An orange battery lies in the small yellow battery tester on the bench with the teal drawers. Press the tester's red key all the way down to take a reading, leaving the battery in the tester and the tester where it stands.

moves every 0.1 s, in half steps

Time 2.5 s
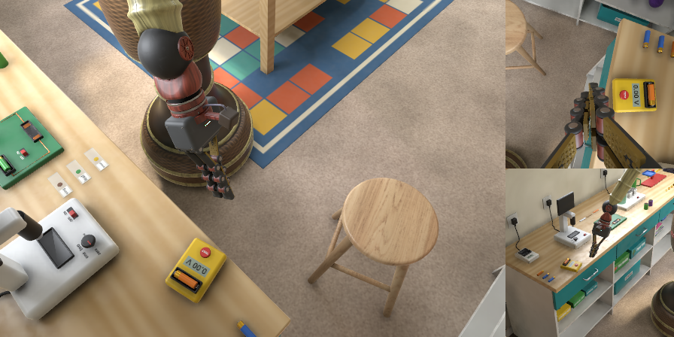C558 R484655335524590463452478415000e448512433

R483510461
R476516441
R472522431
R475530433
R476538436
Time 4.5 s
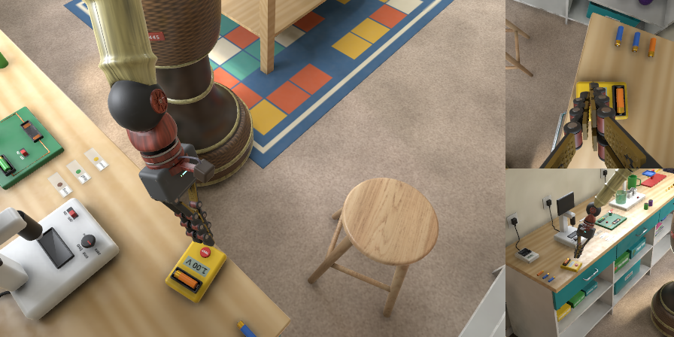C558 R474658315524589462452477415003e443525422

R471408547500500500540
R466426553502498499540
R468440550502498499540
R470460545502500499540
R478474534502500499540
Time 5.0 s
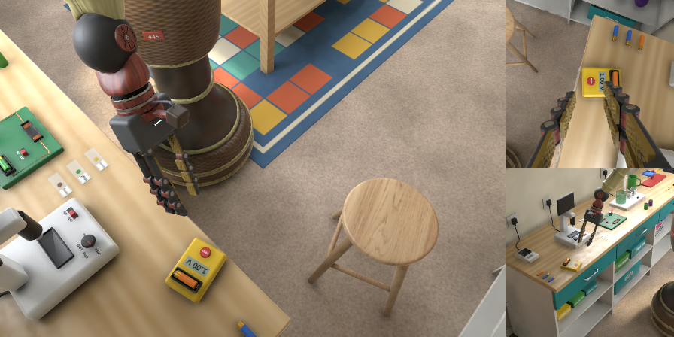C558 R467643326524589462452477415041e438508434

R488488519502500499540
R496496508500500500540
R500502504500500500540
R500500504500498500540
R497498503500498500540
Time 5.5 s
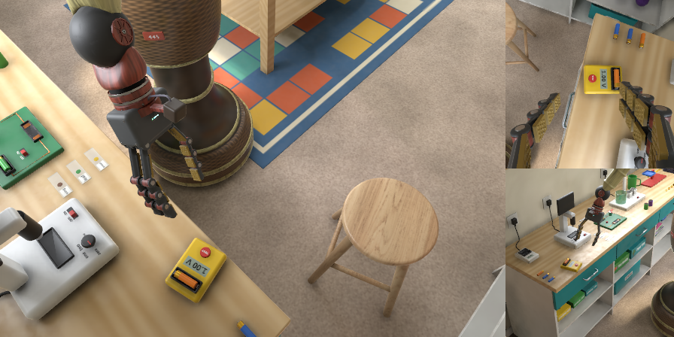C558 R466642328524590463453478415090e438506435

R497496503500500500540
R497498503500500500538
hold
hold
hold
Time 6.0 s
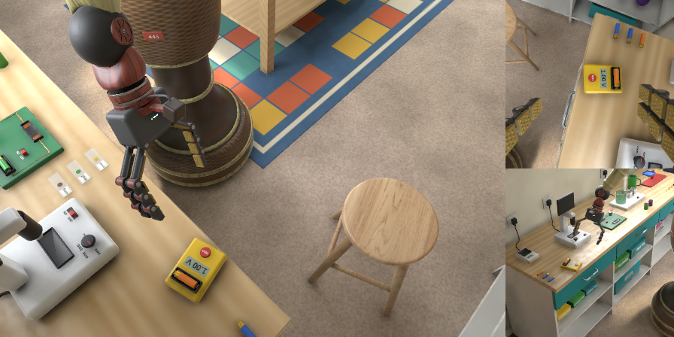C558 R466641328524590463453478415132e438506435

hold
hold
hold
hold
hold
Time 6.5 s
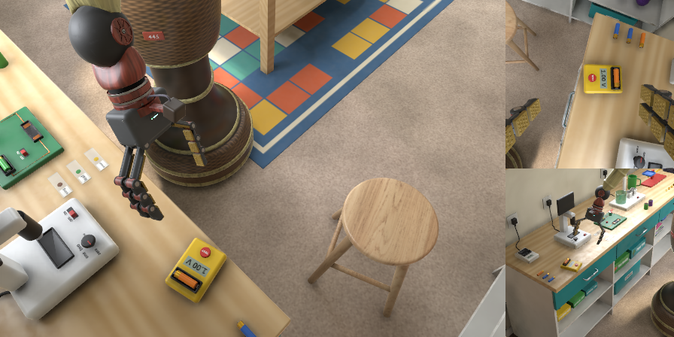C558 R466641328524590463453477415132e438506435

hold
hold
hold
hold
hold
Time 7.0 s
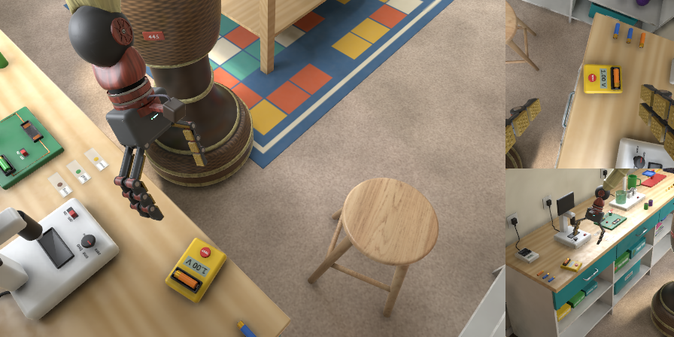C558 R466641328524590463453477415132e438506435

done
